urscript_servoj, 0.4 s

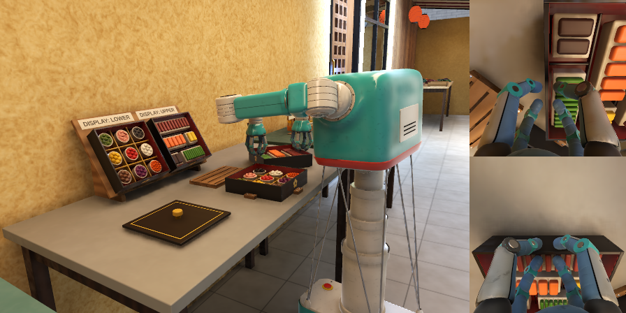R joints 84 44 -79 122 84 -83 -5, 347 -106 843, 1 0 -100, -19 98 0, 26, tips 0 -20 123, 20 0 123, 0 19 123, -19 0 123. L joints 81 31 -71 90 -97 90 -5, 464 68 844, 0 0 -100, 20 -98 0, 26, tips 0 20 123, 19 0 123, 0 -19 123, -20 0 123. Torso joints 369. Base. Camera -449 1203 1188, 66 -72 -24, -74 -67 -4
servoj([1.4675, 0.7601, -1.3853, 2.1337, 1.4730, -1.4469, -0.0869]) # right
rq_move(203) # right
set_thumb([0.000, -0.020, 0.123]) # right
set_index([0.020, 0.000, 0.123]) # right
set_middle([0.000, 0.019, 0.123]) # right
set_ring([-0.019, 0.000, 0.123]) # right
servoj([1.4157, 0.5489, -1.2324, 1.5776, -1.6912, 1.5687, -0.0810]) # left
rq_move(203) # left
set_thumb([0.000, 0.020, 0.123]) # left
set_index([0.019, 0.000, 0.123]) # left
set_middle([0.000, -0.019, 0.123]) # left
set_ring([-0.020, 0.000, 0.123]) # left
set_torso([0.369])
set_base([0.000, 0.000, 0.0000])

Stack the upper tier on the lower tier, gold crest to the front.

servoj([1.4598, 0.7575, -1.3922, 2.1319, 1.4615, -1.4416, -0.0871]) # right
rq_move(202) # right
set_middle([0.000, 0.020, 0.123]) # right
servoj([1.4133, 0.5463, -1.2397, 1.5777, -1.7001, 1.5664, -0.0783]) # left
set_thumb([0.000, 0.019, 0.123]) # left
set_index([0.019, 0.000, 0.124]) # left
